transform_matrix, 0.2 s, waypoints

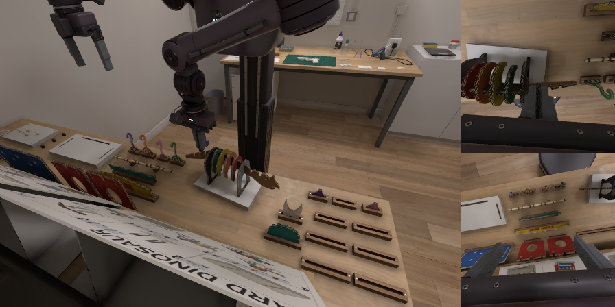R 412 -304 424, 0 0 -100, 0 100 0, 110. L 356 -21 178, 0 0 -100, -7 -100 0, 6. Base. Camera 798 323 586, -68 -36 -64, -43 90 -5
right matrix: -1.000 0.000 -0.002 0.412 0.000 1.000 0.002 -0.304 0.002 0.002 -1.000 0.424; gripper: 0.110
left matrix: 0.997 -0.071 -0.005 0.356 -0.071 -0.998 -0.002 -0.021 -0.005 0.002 -1.000 0.178; gripper: 0.006
base: 0.000 0.000 0.000

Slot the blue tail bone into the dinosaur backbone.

right matrix: -1.000 0.000 -0.002 0.412 0.000 1.000 0.001 -0.304 0.002 0.001 -1.000 0.424
left matrix: 0.998 -0.070 -0.004 0.356 -0.070 -0.998 -0.004 -0.020 -0.004 0.005 -1.000 0.161; gripper: 0.000
